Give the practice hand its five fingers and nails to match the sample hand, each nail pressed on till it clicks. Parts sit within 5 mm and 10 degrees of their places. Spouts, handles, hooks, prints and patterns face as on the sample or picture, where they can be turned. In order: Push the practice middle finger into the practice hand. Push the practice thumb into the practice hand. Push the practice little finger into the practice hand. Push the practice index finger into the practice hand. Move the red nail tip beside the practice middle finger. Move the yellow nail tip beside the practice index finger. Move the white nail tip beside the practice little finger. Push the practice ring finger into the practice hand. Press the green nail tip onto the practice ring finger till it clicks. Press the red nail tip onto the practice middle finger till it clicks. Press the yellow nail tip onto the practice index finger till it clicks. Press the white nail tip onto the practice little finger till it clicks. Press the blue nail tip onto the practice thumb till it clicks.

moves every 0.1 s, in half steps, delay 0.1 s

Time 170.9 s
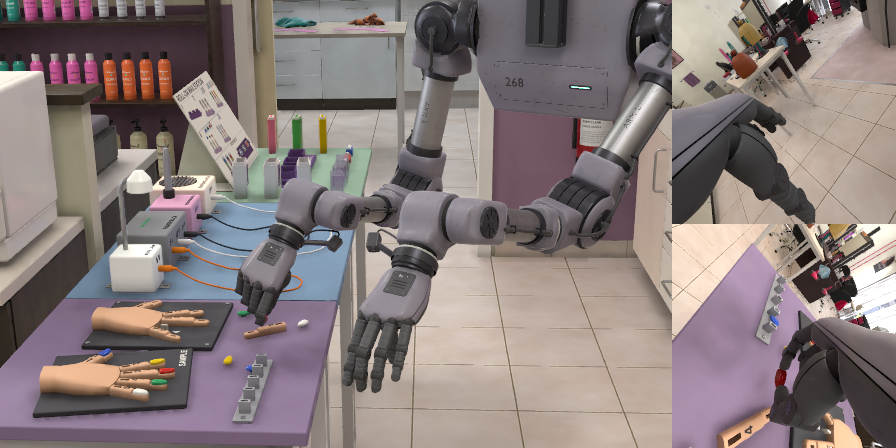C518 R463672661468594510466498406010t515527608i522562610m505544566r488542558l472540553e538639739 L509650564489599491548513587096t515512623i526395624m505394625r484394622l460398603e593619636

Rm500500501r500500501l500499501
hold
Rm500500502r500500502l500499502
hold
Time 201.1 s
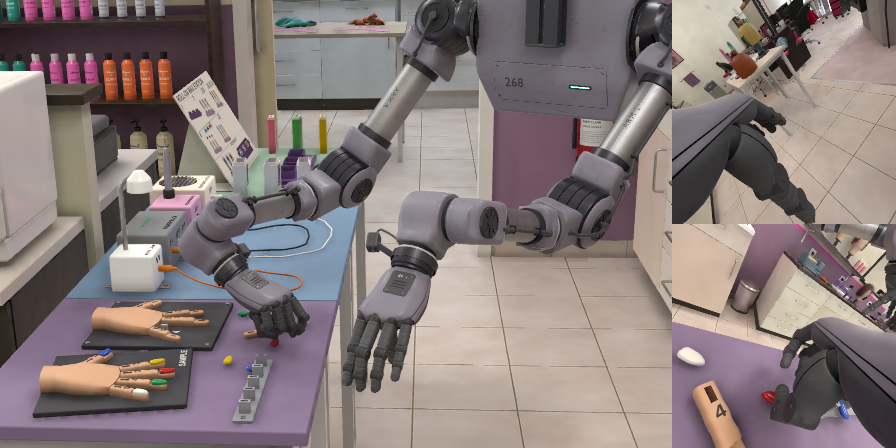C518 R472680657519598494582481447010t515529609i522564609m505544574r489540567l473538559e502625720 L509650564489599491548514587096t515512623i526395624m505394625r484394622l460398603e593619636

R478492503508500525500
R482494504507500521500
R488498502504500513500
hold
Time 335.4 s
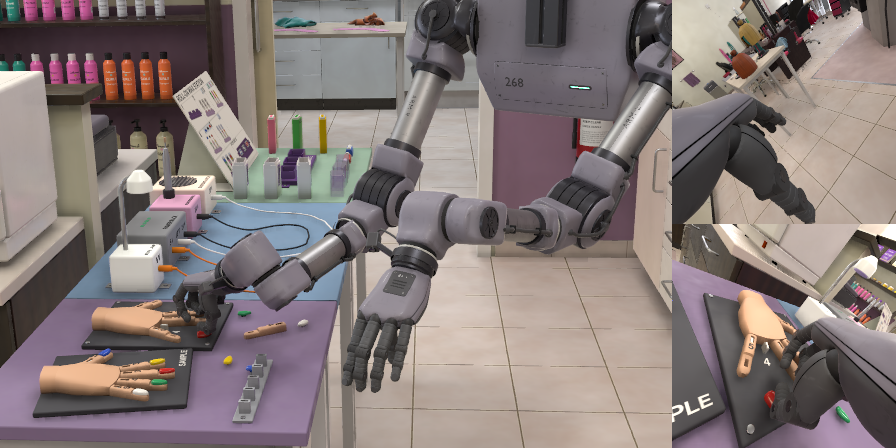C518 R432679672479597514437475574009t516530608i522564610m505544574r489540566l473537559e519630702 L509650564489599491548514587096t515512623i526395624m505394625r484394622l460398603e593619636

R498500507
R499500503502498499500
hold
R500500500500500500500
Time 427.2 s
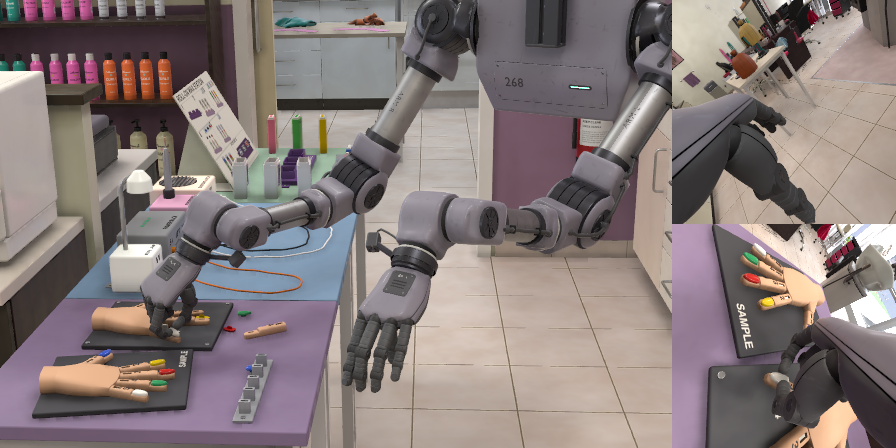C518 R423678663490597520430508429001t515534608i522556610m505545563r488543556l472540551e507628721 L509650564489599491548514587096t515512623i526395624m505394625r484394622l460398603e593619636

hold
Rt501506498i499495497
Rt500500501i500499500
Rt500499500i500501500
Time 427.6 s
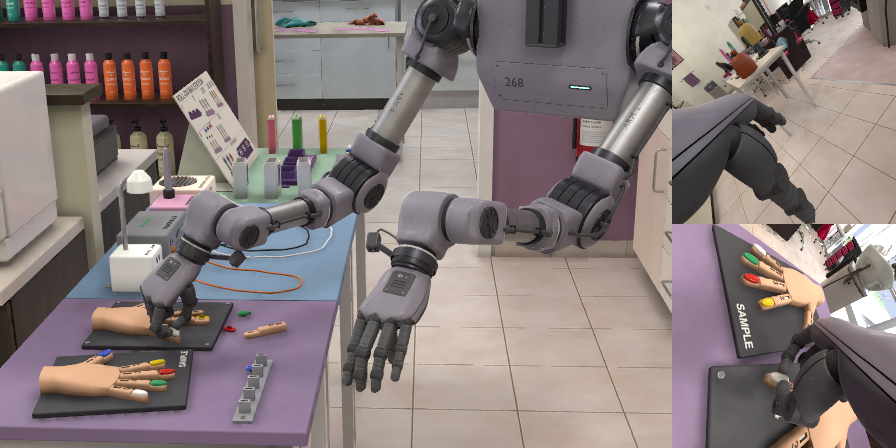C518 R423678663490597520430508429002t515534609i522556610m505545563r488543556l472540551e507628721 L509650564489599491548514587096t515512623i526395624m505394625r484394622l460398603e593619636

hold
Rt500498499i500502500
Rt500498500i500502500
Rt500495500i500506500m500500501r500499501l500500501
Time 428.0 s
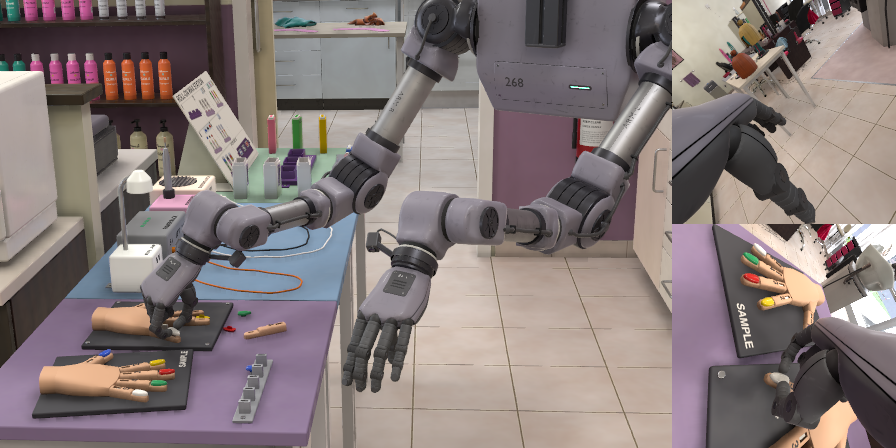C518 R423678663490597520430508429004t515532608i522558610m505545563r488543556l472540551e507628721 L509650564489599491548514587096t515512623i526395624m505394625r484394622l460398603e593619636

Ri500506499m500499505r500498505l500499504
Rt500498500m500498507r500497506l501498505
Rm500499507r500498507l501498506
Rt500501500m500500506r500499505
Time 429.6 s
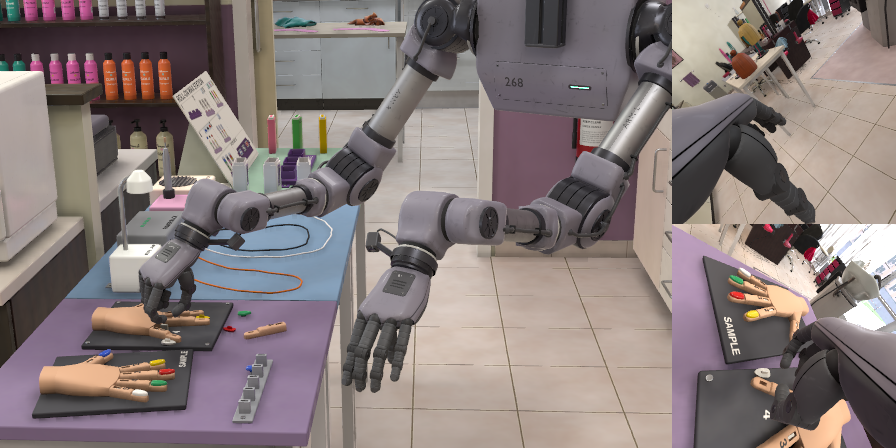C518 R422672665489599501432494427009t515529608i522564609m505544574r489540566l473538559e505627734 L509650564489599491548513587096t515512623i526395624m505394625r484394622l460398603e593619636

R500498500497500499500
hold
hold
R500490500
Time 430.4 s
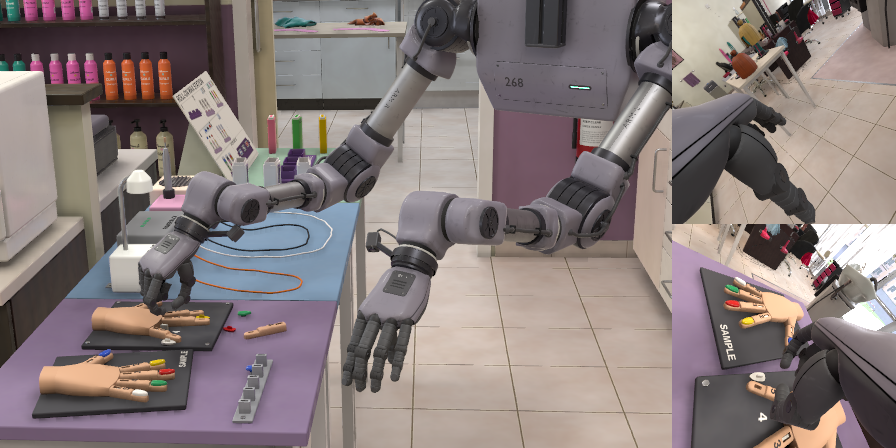C518 R421669665490599500432493427009t515529608i522564609m505544574r489540566l473538559e504626736 L509650564489599491548514587096t515512623i526395624m505394625r484394622l460398603e593619636

hold
hold
Rt500497504i500504506
Rt499487513i501517515
Rt500473516i503531516
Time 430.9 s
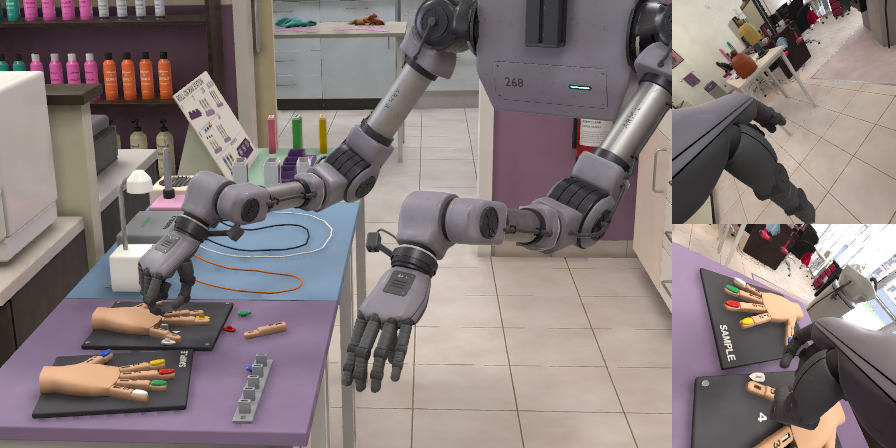C518 R422669665490599500432493427017t515525614i523570618m505544574r489540566l473538559e504626736 L509650564489599491548514587096t515512623i526395624m505394625r484394622l460398603e593619636

Rt501466510i503531508
Rt501473502i502522499
hold
Rt500494499
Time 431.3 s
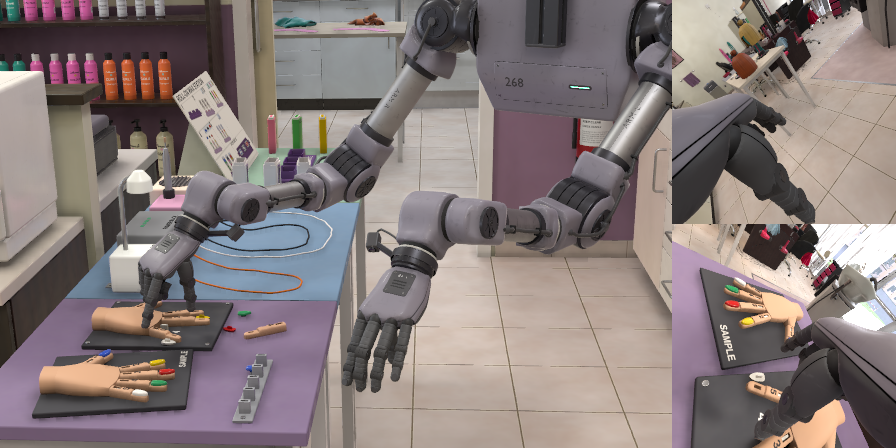C518 R422669665490599500432493427068t515490624i526604625m505544574r489540566l473538559e504626736 L509650564489599491548514587096t515512623i526395624m505394625r484394622l460398603e593619636

hold
Rt500501500i500494501
R500490500t500506501i499491501
R500482500t500509501i499489501
R500486500t500510501i499490500
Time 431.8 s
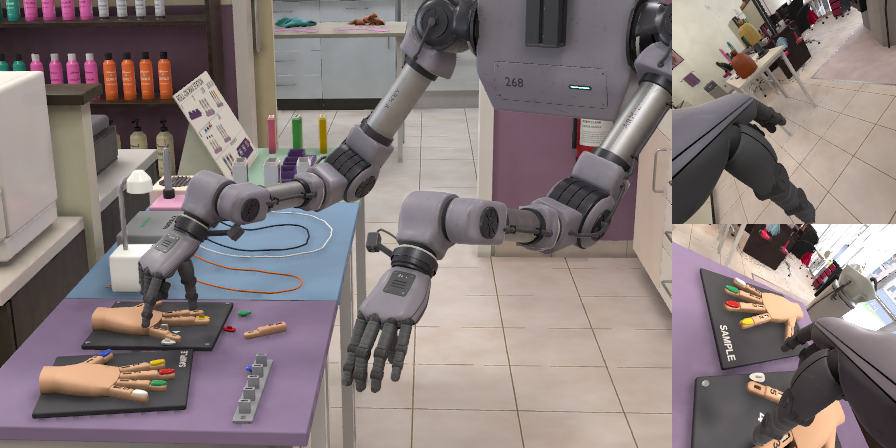C518 R422667665489599500432493427063t515492624i525597626m505544574r489540566l473538559e503626736 L509650564489599491548514587096t515512623i526395624m505394625r484394622l460398603e593619636

Rt500510500i499490500
Rt500510500i499490500
Rt500511500i499489500
Rt500511500i499489500
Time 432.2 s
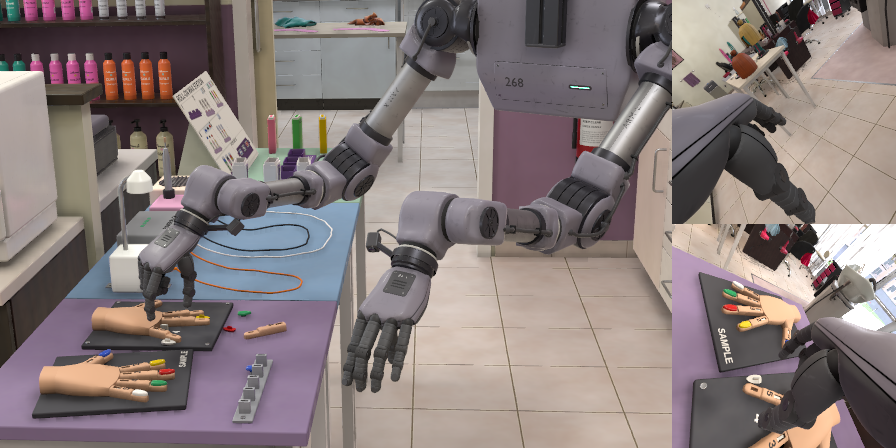C518 R422666665490599500432493427043t515505624i524584626m505544574r489540566l473538559e503626736 L509650564489599491548514587096t515512623i526395624m505394625r484394622l460398603e593619636

Rt500511500i499489500 B495497500
Rt500510500i499489500 B484491499
Rt500508500i500495500 B472483499
Rt500508500i500496500 B465480499
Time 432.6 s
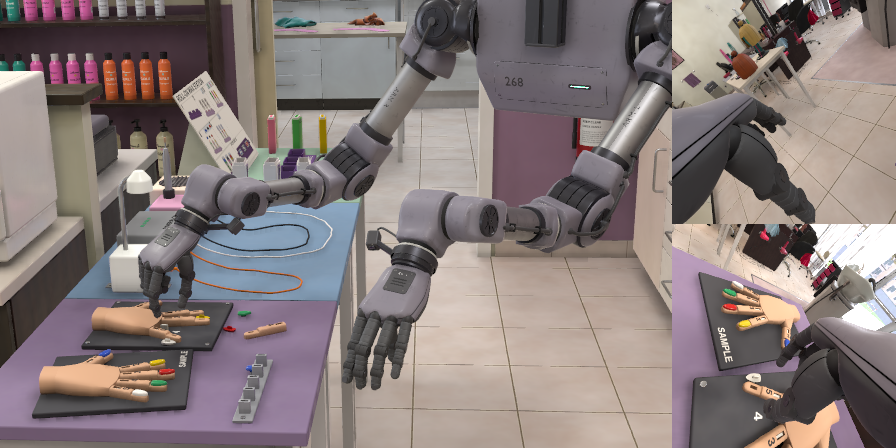C518 R422666669490599500432493427023t515518625i523570626m505544574r489540566l473538559e504626744 L509649568489599490548514586096t515512623i526395624m505394625r484394622l460398603e593619644

Rt500503499i500493498 B468481499
Rt501516496i498480494m500500497r500500498l500500498 B480488499
Rt499501500i500501500m500500501r500500501l500500501
Rt500503500i500501501m500500501r500500501l500500501
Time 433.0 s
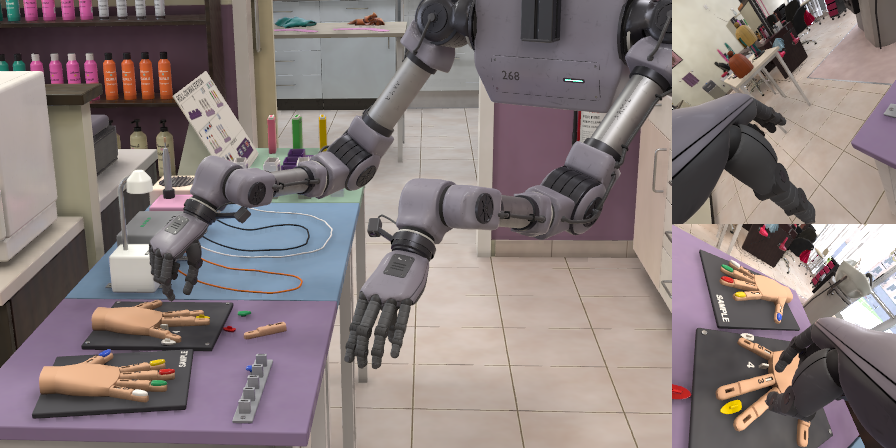C518 R423666685490599501431493428005t516530623i521556622m505544573r489540565l473538558e505626755 L510650584489599491549513586096t515512623i526395624m505394625r484394622l460398603e594619655

Rt499495502i501511503
hold
hold
hold
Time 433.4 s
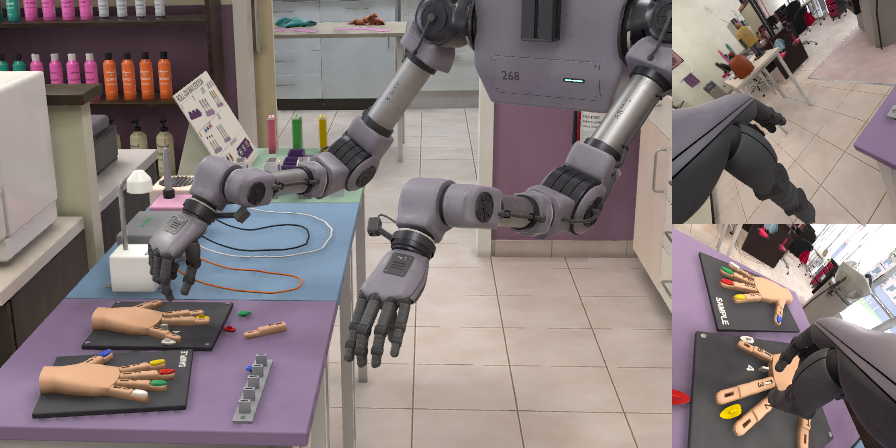C518 R423666683490599500431493428014t515526624i522567625m505544574r489540566l473538560e505626754 L510650582489599491549514586096t515512623i526395624m505394625r484394622l460398603e594619654

hold
R508500498499512498500
R516500497497526497500
R529502493496542495500
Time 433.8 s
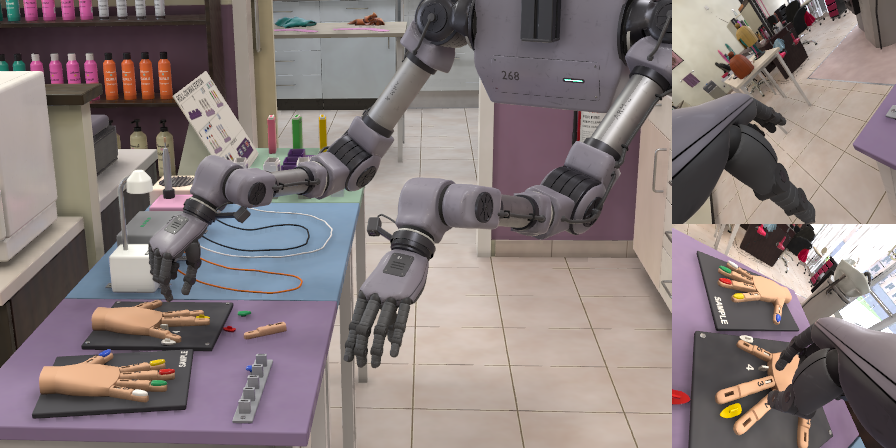C518 R424666683491600500427493432015t515525625i522568625m505544574r489540566l473538560e507627753 L510650582489599491549514586096t515512623i526395624m505394625r484394622l460398603e594619654

R539502492496558493500
R545500490493568492500
R547500489489572493500
R549500489490574495500
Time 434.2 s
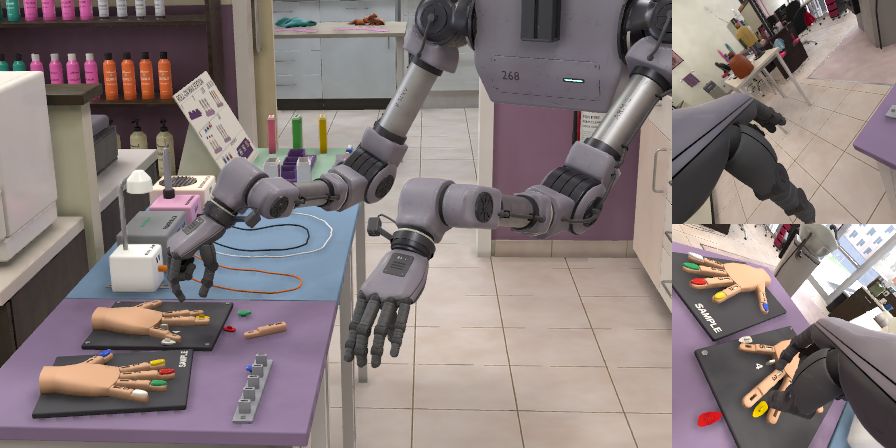C518 R433666681496600498405496470015t515525625i522568625m505544574r489540566l473538560e518633744 L510650582489599491549514586096t515512623i526395624m505394625r484394622l460398603e594619654

R551500488491576497500
R551500488489574497500
R551500488489576499500
R551502488490576501500
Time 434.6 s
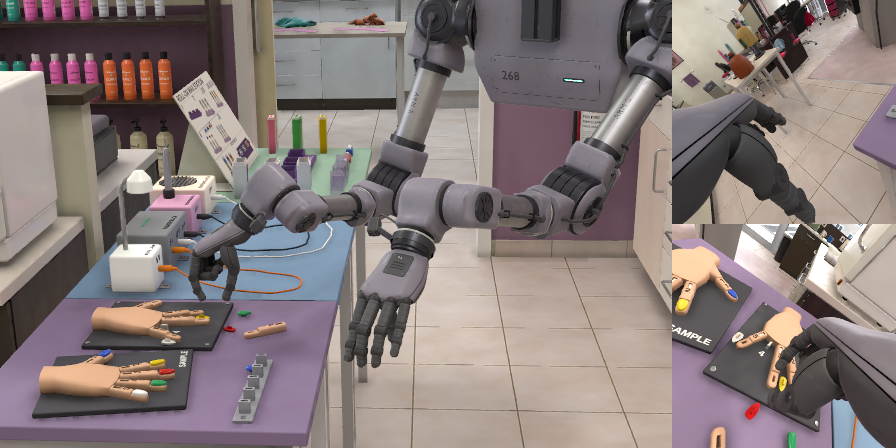C518 R444666679495600491403498526015t515525625i522568625m505544574r489540566l473538560e528636731 L510650582489599491549514586096t515512623i526395624m505394625r484394622l460398603e594619654

R552502486490576501500
R552502486490574503500
R551502488491574505500
R552502486491576505500
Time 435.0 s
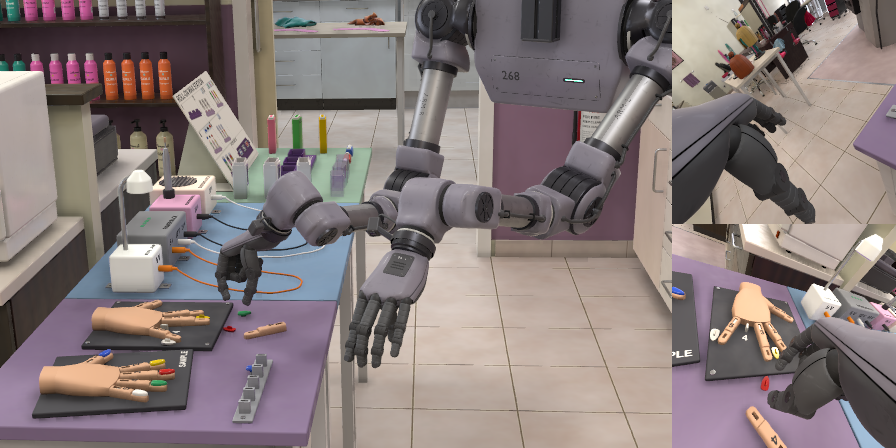C518 R454666676487598488433500574015t515525625i522568625m505544574r489540566l473538560e535634718 L510650582489599491549514586096t515512623i526395624m505394625r484394622l460398603e594619654

R550506484492572507500
R542518487494562506500
R533530492497548505500
R520536496499528503500
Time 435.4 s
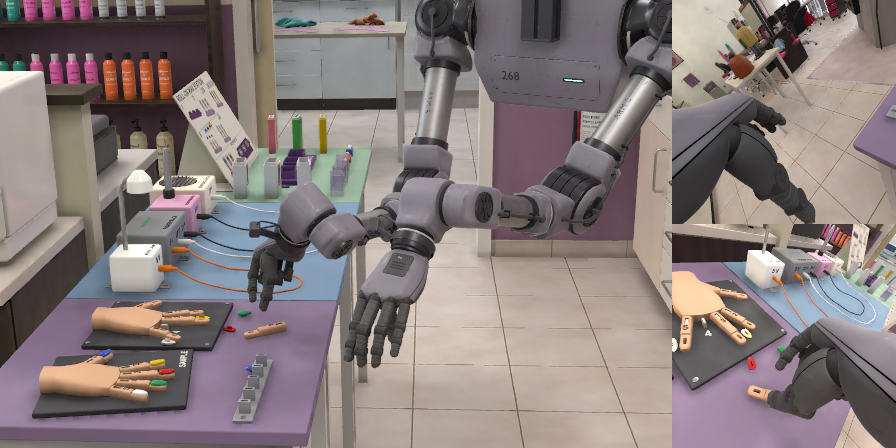C518 R464669673476597491476503597015t515525625i522568625m505544574r489540566l473538560e538631709 L510650582489599491549514586096t515512623i526395624m505394625r484394622l460398603e594619654

R508536498498512501500
R502522499500504500500
hold
hold
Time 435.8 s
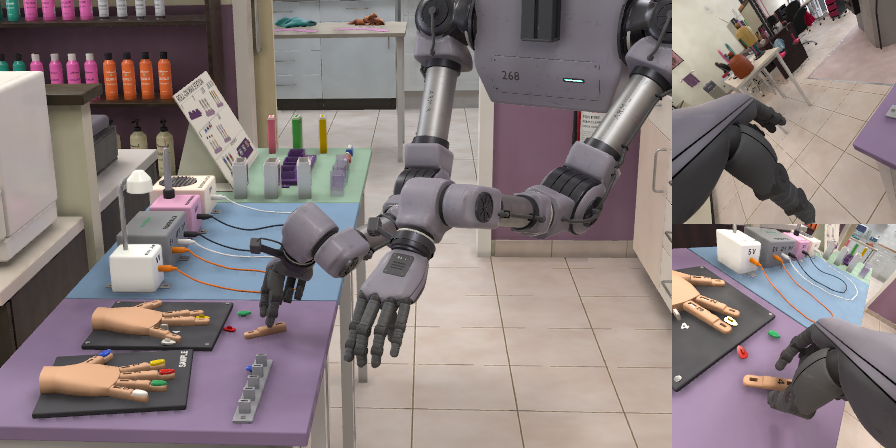C518 R466675673474596494485503599015t515525625i522568625m505544574r489540566l473538560e538630708 L510650582489599491549514586096t515512623i526395624m505394625r484394622l460398603e594619654

hold
hold
hold
R497512505
R496524508
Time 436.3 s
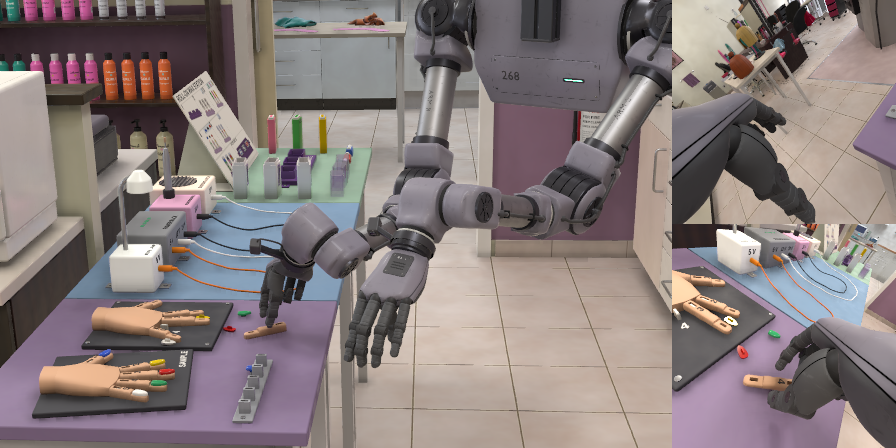C518 R465676673474596493485503599015t515525625i522568625m505544574r489540566l473538560e538631709 L510650582489599491549514586096t515512623i526395624m505394625r484394622l460398603e594619654

R496526508
R499522504
R501514502
hold
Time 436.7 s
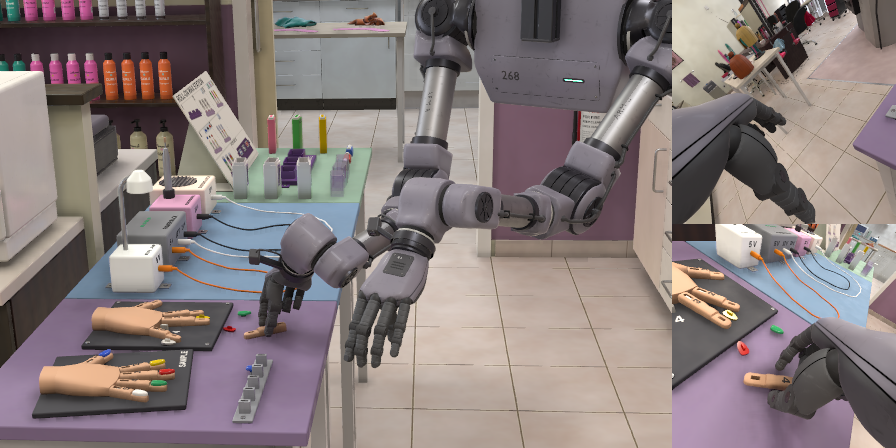C518 R465680674474596494485503599015t515525625i522568625m505544574r489540566l473538560e537631710 L510650582489599491549514586096t515512623i526395624m505394625r484394622l460398603e594619654

hold
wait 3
R501500497
hold
hold
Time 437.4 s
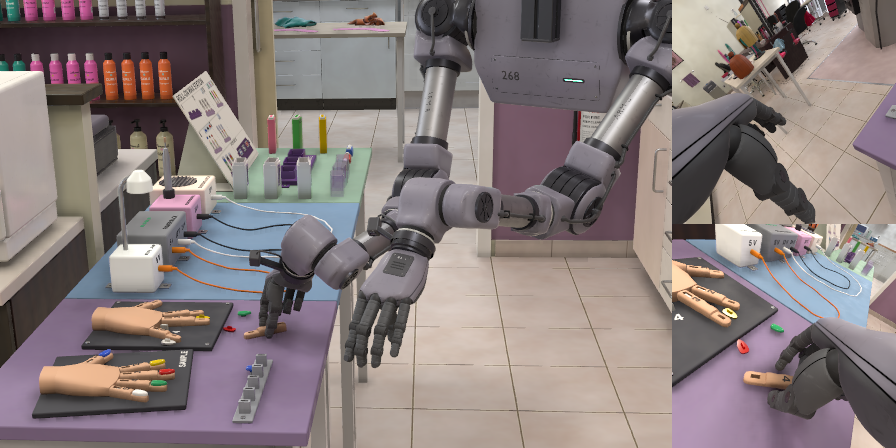C518 R465680674474596494485503599015t515525625i522568625m505544574r489540566l473538560e537631710 L510650582489599491549514586096t515512623i526395624m505394625r484394622l460398603e594619654

hold
Rt500504500i500499500
Rt500507500i499496500
hold
Rt500505500i499495500
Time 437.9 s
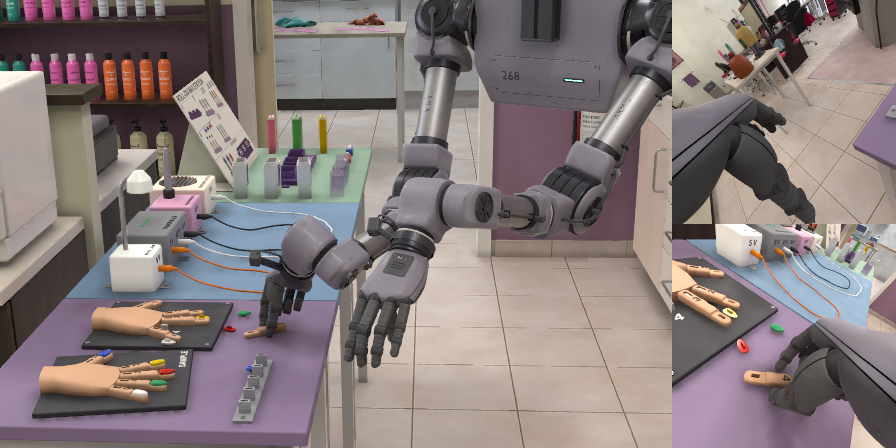C518 R465680674474596494485503599008t515531625i522564626m505544574r489540566l473538560e537631710 L510650582489599491549514586096t515512623i526395624m505394625r484394622l460398603e594619654

Rt500505500i499495500
Rt500505500i499495500
Rt500501499i500498499
Rt501506498i500494498m500500499r500500499l500500499
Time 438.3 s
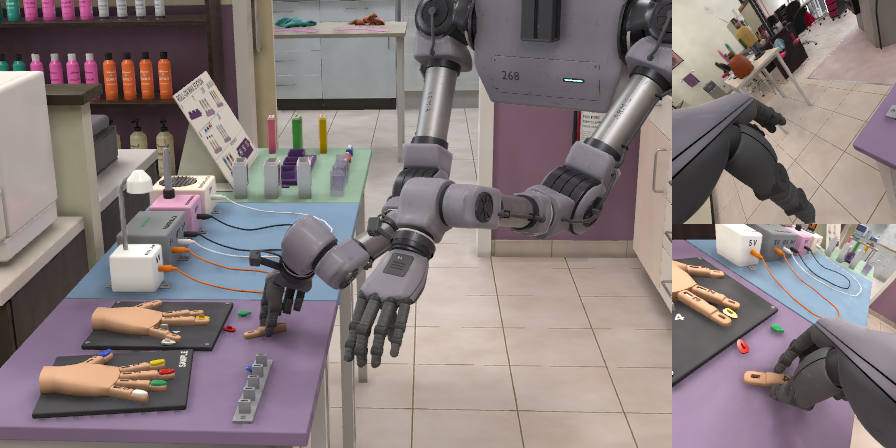C518 R465680674474596494485503599004t515534625i522562626m505544574r489540566l473538560e537631710 L510650582489599491549514586096t515512623i526395624m505394625r484394622l460398603e594619654

Rt501511496i499490496m500500497r500500497l500500497
Rt502513496i499488496
R500496500m500500497r500500497l500500498
R500482500t503512496i499488496m500500497r500500497l500500498
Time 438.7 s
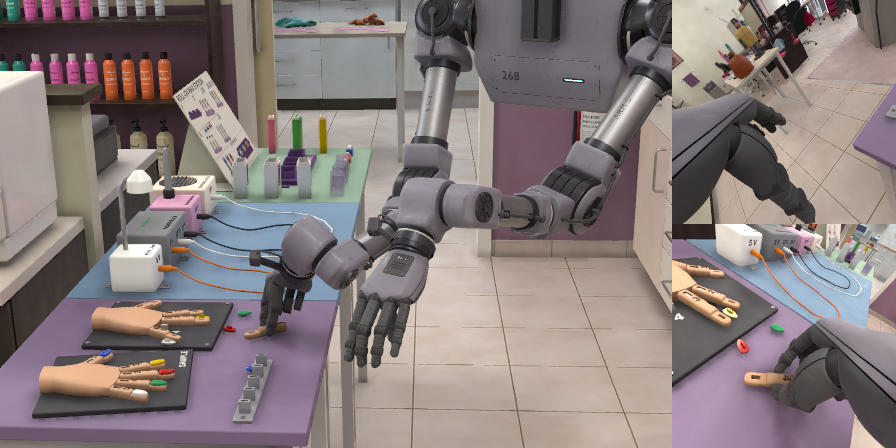C518 R465680674474596494485503599002t514535624i522561625m505544571r489540563l473538557e537631710 L510650582489599491549514586096t515512623i526395624m505394625r484394622l460398603e594619654

R497466499498496501500m500500497l500500498
R490456501500484500500m500500497r500500497l500500498
R482452504500470500500
R471466503500454500500m500500497r500501497l500501498
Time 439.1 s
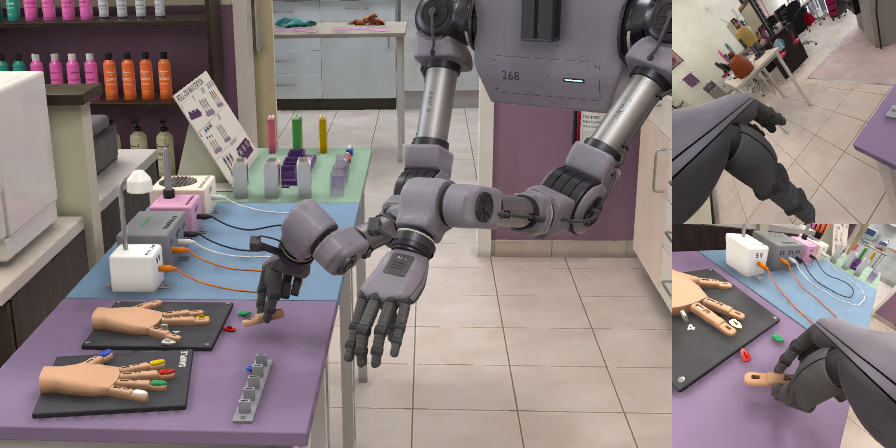C518 R463671674475596490473503596002t514535624i522561625m505544568r489540560l473538554e538632712 L510650582489599491549514586096t515512623i526395624m505394625r484394622l460398603e594619654

R463482503500440500500
R457492503501430502500m500500497r500501498l500501498
R453498504501426502500
R453500503500426500500m500501498r500501498l500501498
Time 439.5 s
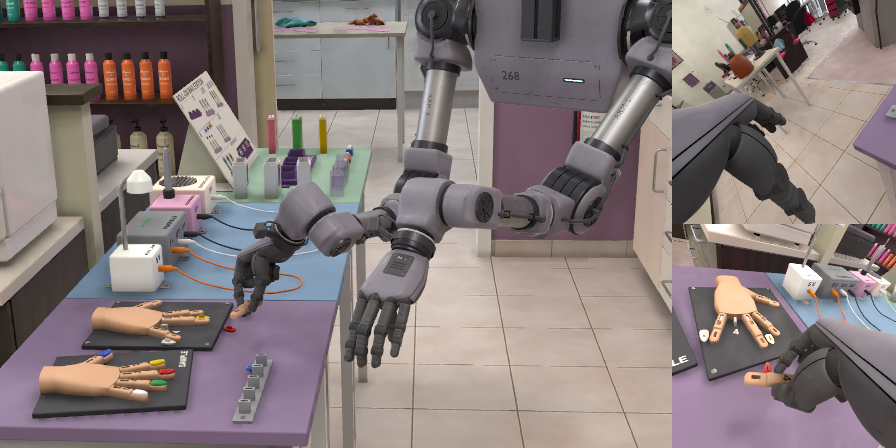C518 R454669674483597480430503571002t514535624i522561625m505544564r488542557l473539552e537636723 L510650582489599491549513586096t515512623i526395624m505394625r484394622l460398603e594619654

R452500501498424501500
R452500501498424501500
R453500503498426501500
R449500499498424501500
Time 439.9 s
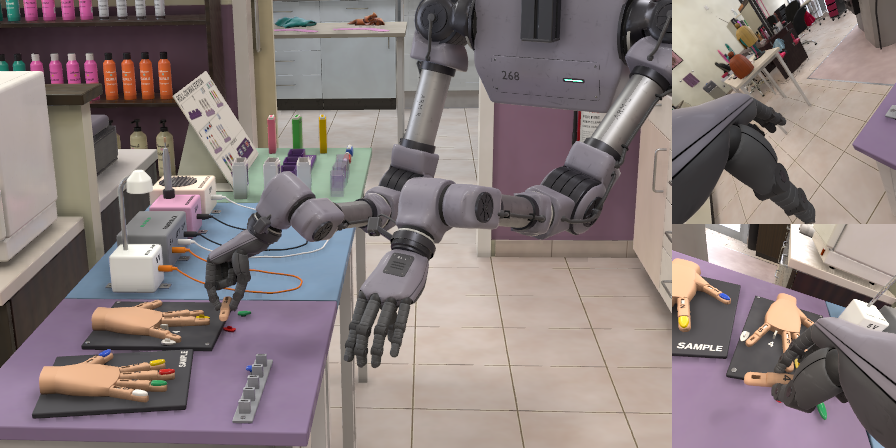C518 R445669674497596474403503523002t514535624i522561625m505545563r488542556l472540551e528637738 L510650582489599491549514586096t515512623i526395624m505394625r484394622l460398603e594619654

R449500499498422501500
R451500499498424501500
R451500499498424501500
R451500497500426500500
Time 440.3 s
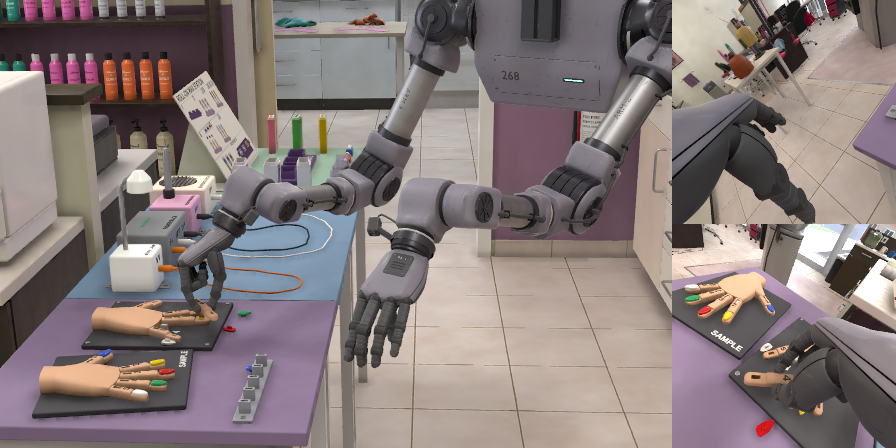C518 R435669674512596476407503465002t514535624i522561625m505545563r488542556l472540551e512630749 L510650582489599491549514586096t515512623i526395624m505394625r484394622l460398603e594619654

R451498497500428500500
R455500496497432499500
R461506496497442499500
R472514496500458500500
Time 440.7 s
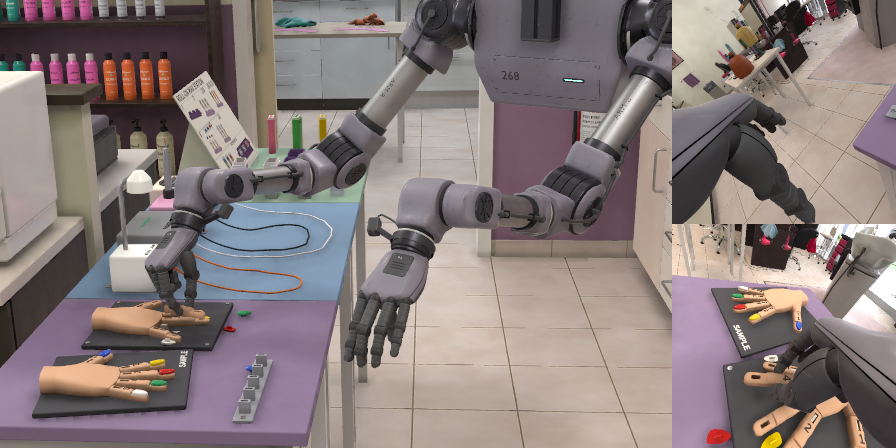C518 R425670673522596484435502424002t514535624i522561625m505545563r488542556l472540551e497620745 L510650582489599491548514586096t515512623i526395624m505394625r484394622l460398603e594619654

R485520499500474500500
R496514499
R500506500500498500500
hold
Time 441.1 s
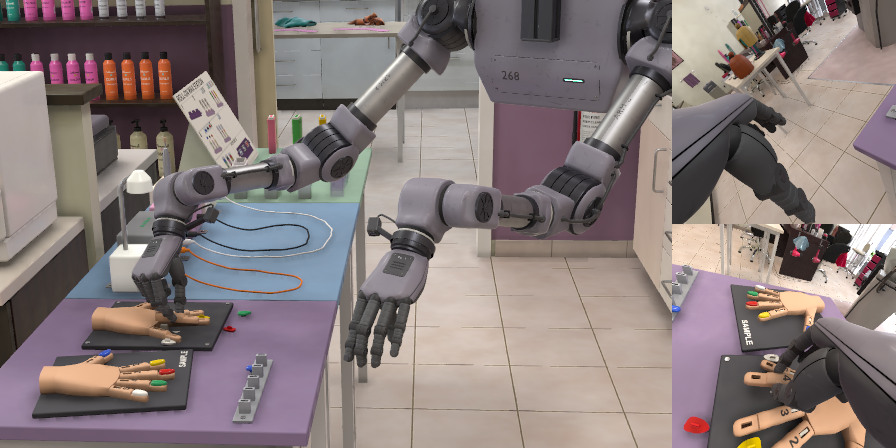C518 R423672673523596487444502417002t514535624i522561625m505545563r488542556l472540551e494617741 L510650582489599491549514586096t515512623i526395624m505394625r484394622l460398603e594619654

hold
R501504502499504503500
R501508504497508503500
R502510506
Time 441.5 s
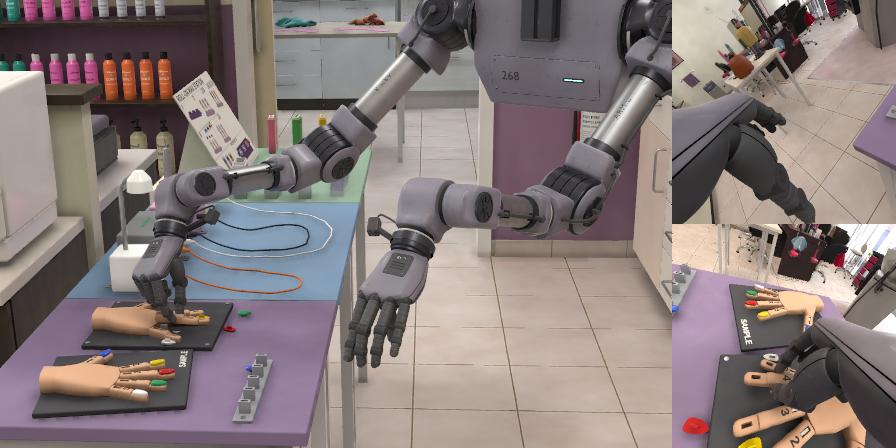C518 R423673673522596485442501419002t514535624i522561625m505545563r488542556l472540551e495618742 L510650582489599491549514586096t515512623i526395624m505394625r484394622l460398603e594619654

R499508503498504501500
R498508501t504511496i499487495m500500499r500501500
R500508500
hold
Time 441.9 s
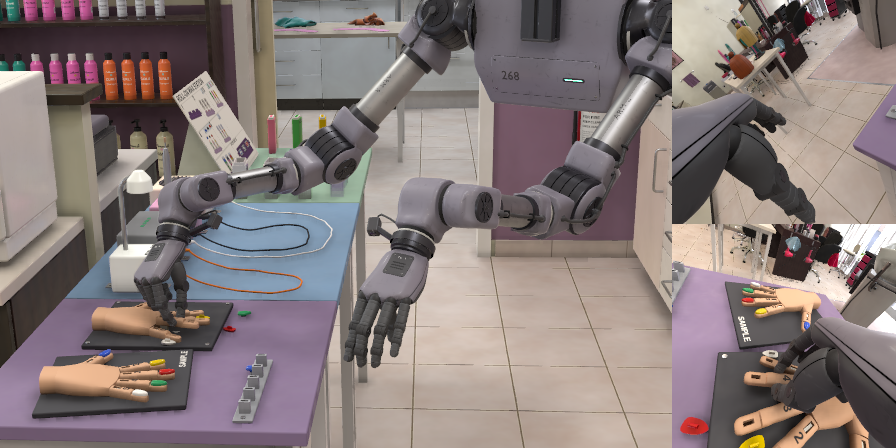C518 R423675674521596484440500420003t515534624i522560625m505545563r488543556l472540551e495619743 L510650582489599491549514586096t515512623i526395624m505394625r484394622l460398603e594619654

hold
R500500500
hold
hold
hold
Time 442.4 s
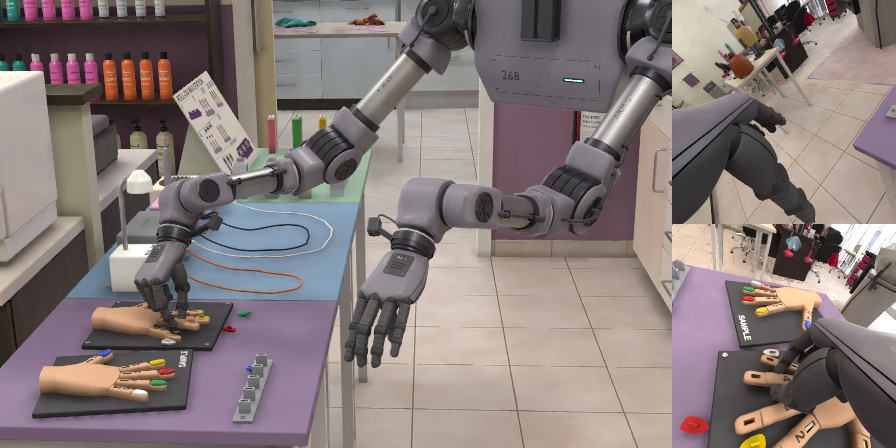C518 R423675674521596484440500420003t515534624i522560625m505545562r488543556l472540551e495619743 L510650582489599491549514586096t515512623i526395624m505394625r484394622l460398603e594619654

Rt501506498i499494498
Rt499500500i500499500
Rt500499500i500501500
hold
Rt501500500i500501500
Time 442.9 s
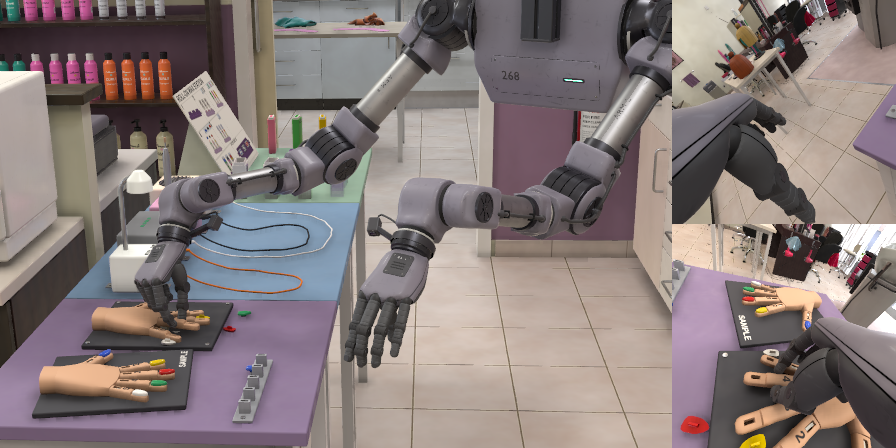C518 R423675674521596484440500420006t514532624i522562625m505545562r488543556l472540551e495619743 L510650582489599491549514586096t515512623i526395624m505394625r484394622l460398603e594619654

Rt501499500i500501500
Rt500497500i500503500
hold
Rt500497500m500499504r500498503l500499503
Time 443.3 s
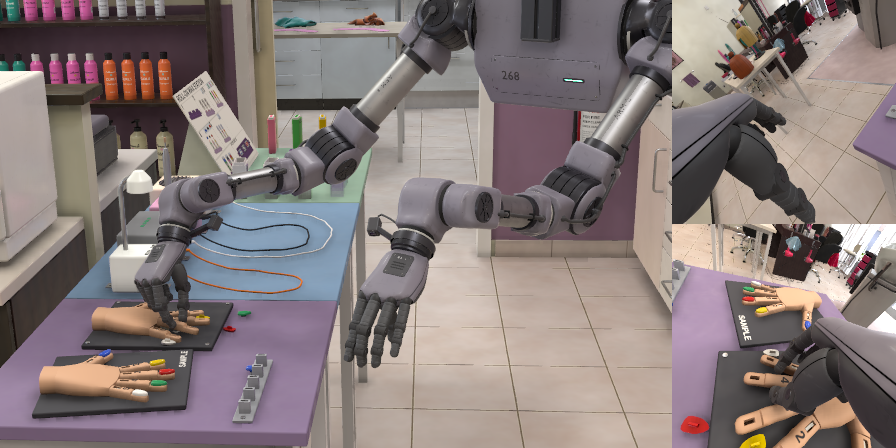C518 R423675673521596484440500420009t515530624i522564625m505545562r488543556l472540551e495619743 L510650582489599491549514586096t515512623i526395624m505394625r484394622l460398603e594619654

Rm500498507r500499505l501498505
R500490500m500498507r500499505l501498505
R498476501t500499500m500500506r500499506l500499505
R489474512508498498500m500501505l500500504
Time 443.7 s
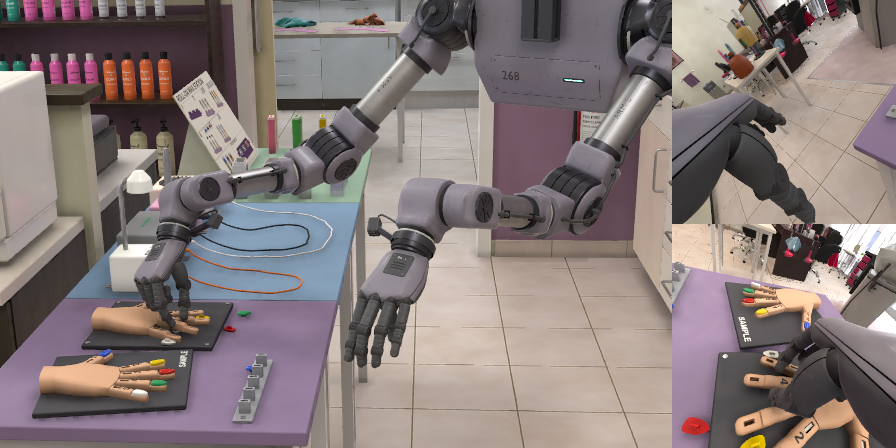C518 R423673673521596484440500420010t515528624i522565625m505543570r488541562l473537557e495619744 L510650582489599491549514586096t515512623i526395624m505394625r484394622l460398603e594619654

R477484526521496493500r500499504
R473496527522494491500
R482508516515496493500m500500501
R494514508
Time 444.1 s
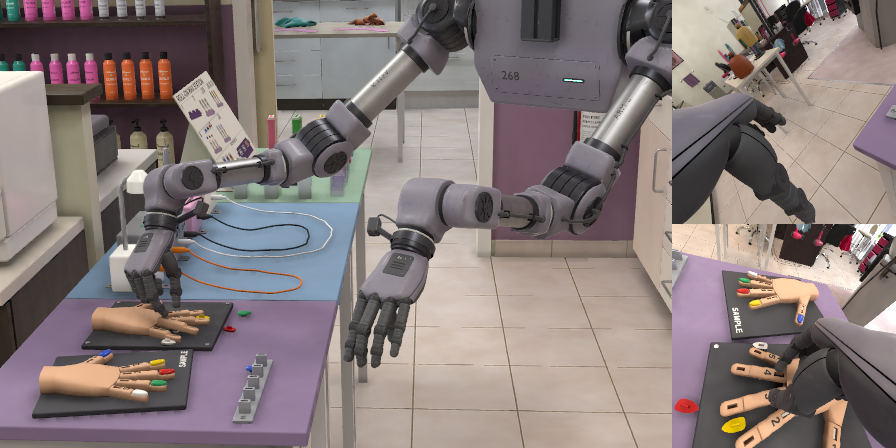C518 R419672679526596497443513419011t515528624i522565625m505544574r489540566l473538559e490613737 L509649582489599491548514586096t515512623i526395624m505394625r484394622l460398603e594619654

R501518504
R503518503
R505518503i500502501
R508520504
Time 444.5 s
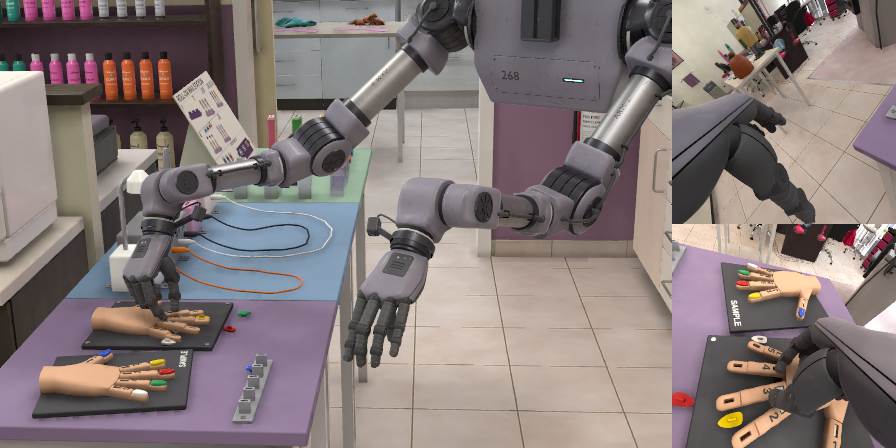C518 R419674679526596498443513419010t515528624i522563625m505543574r489540566l473538559e490613737 L509650582489599491549514586096t515512623i526395624m505394625r484394622l460398603e594619654

R509522503
R510524505502498499500i500503501
R513528508
R516530510i500506501
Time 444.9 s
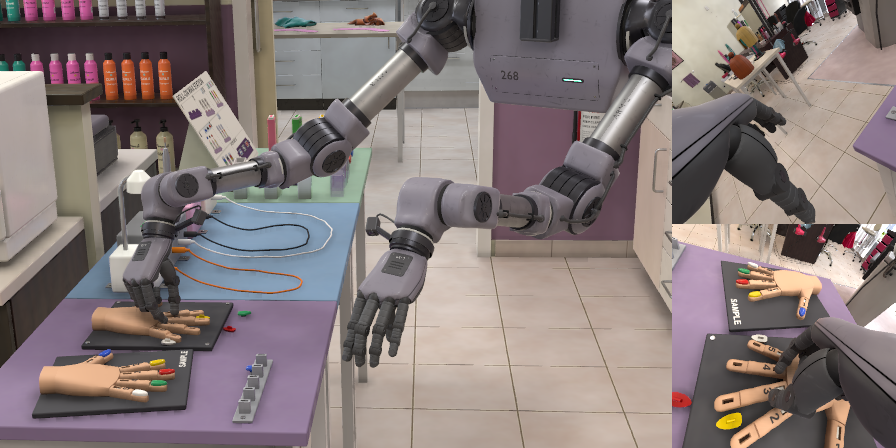C518 R418675679525597497444512418009t515528624i522561624m505543574r489540566l473538559e491613736 L509649582489599491548514586096t515512623i526395624m505394625r484394622l460398603e594619654

Ri501507502
Ri501508503
Ri501509503
Ri501510503
R514524510i501511503
R511516509i501512503
